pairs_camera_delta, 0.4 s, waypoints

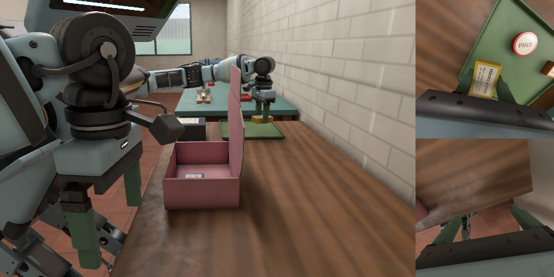R -117 107 349, 1 95 32, -14 32 -94, 110. L 219 -80 1113, 1 95 32, -31 -30 90, 47. Base. Camera 358, -1 -95 -32

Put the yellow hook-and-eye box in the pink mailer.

R: position x=+0 y=+0 z=+0 | L: position x=-58 y=-17 z=-55 rotation rx=+0.1 ry=-11.5 rz=-3.7 grip=-3
